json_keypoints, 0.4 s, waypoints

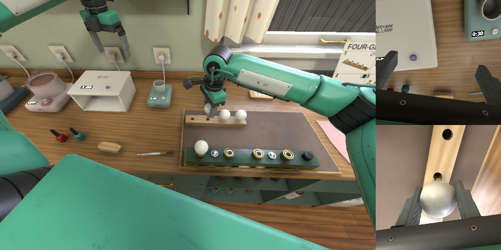R 533 72 949, 1 0 -100, 77 63 1, 43. L 556 468 1119, 0 0 -100, 0 -100 0, 110. Base. Camera 127 27 1367, 58 20 -79, 32 -95 0
{"right": {"points": [531.4, 71.4, 1068.6, 508.4, 51.6, 948.3, 557.3, 91.5, 949.0]}, "left": {"points": [555.9, 468.5, 1239.0, 555.6, 403.3, 1119.1, 555.6, 533.3, 1118.9]}, "base": [0.0, 0.0, 0.000]}

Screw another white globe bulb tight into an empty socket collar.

{"right": {"points": [509.8, 55.8, 1127.3, 509.5, 27.5, 1007.3, 512.2, 84.6, 1007.4]}, "left": {"points": [555.9, 468.5, 1239.0, 555.5, 403.5, 1119.0, 555.5, 533.5, 1119.0]}}
